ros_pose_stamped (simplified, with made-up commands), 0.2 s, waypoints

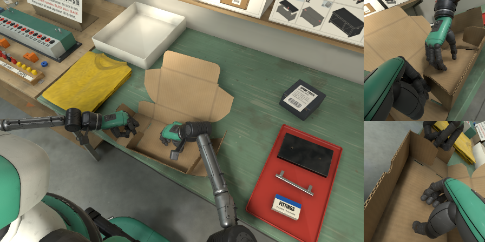R 475 -24 18, 1 0 -100, 8 100 0, 45, tips 15 17 125, 21 76 125, 4 76 125, -13 76 122, -27 78 110. L 431 112 55, 16 -43 -89, -77 51 -38, 0, tips 21 -44 80, 17 -48 124, 7 -43 74, -10 -40 66, -23 -38 59. Base. Camera 141 -317 838, 45 33 -83, 51 -86 -6
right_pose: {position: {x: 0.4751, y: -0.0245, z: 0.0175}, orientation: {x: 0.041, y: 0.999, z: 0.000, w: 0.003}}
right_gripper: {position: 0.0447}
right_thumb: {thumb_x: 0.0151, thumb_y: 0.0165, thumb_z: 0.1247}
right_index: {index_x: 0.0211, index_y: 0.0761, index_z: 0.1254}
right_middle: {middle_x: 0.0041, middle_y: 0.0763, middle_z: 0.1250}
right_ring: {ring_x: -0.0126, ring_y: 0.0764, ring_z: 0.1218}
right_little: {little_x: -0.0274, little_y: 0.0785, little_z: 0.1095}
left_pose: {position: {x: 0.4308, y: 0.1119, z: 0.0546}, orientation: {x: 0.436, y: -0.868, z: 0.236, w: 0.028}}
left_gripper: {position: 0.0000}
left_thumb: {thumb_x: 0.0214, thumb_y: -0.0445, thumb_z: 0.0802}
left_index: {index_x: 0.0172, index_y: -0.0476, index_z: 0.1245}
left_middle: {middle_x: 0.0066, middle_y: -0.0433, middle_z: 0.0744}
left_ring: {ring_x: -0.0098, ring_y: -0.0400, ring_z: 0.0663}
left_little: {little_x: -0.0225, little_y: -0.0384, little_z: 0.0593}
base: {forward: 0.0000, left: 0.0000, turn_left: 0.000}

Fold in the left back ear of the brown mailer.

right_pose: {position: {x: 0.4745, y: -0.0237, z: 0.0060}, orientation: {x: 0.040, y: 0.999, z: 0.002, w: 0.001}}
right_gripper: {position: 0.0299}
right_thumb: {thumb_x: 0.0142, thumb_y: 0.0255, thumb_z: 0.1236}
right_index: {index_x: 0.0211, index_y: 0.0804, index_z: 0.1254}
right_middle: {middle_x: 0.0042, middle_y: 0.0762, middle_z: 0.1251}
right_ring: {ring_x: -0.0126, ring_y: 0.0765, ring_z: 0.1218}
right_little: {little_x: -0.0273, little_y: 0.0787, little_z: 0.1095}
left_pose: {position: {x: 0.4228, y: 0.1409, z: 0.0575}, orientation: {x: 0.496, y: -0.831, z: 0.247, w: 0.040}}
left_thumb: {thumb_x: 0.0207, thumb_y: -0.0444, thumb_z: 0.0805}
left_index: {index_x: 0.0170, index_y: -0.0480, index_z: 0.1248}
left_middle: {middle_x: 0.0062, middle_y: -0.0438, middle_z: 0.0746}
left_little: {little_x: -0.0225, little_y: -0.0384, little_z: 0.0592}
base: {forward: 0.0000, left: 0.0001, turn_left: 0.000}
